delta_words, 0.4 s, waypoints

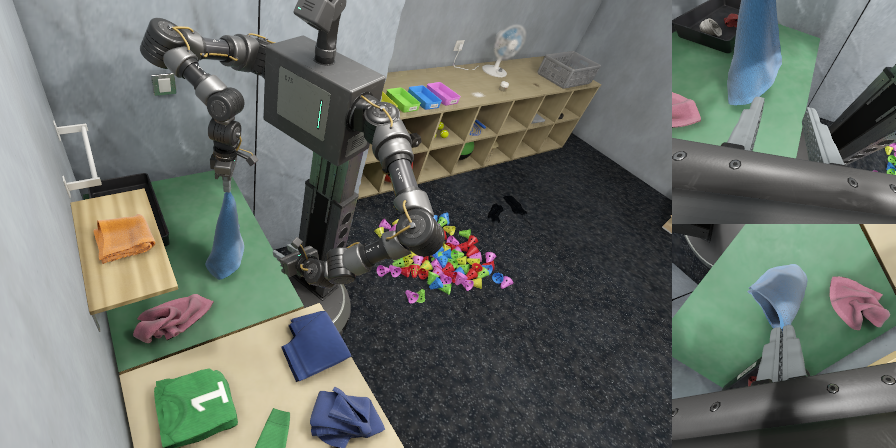R -214 898 1046, 0 100 0, -1 0 -100, 1. L -17 1020 911, -55 42 72, 79 0 61, 43. Base. Camera 2058, 10 69 72, 99 -15 0

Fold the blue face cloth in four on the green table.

R right 20 down 24 away 8 tipaway 0 close 1 L right 0 B500500500
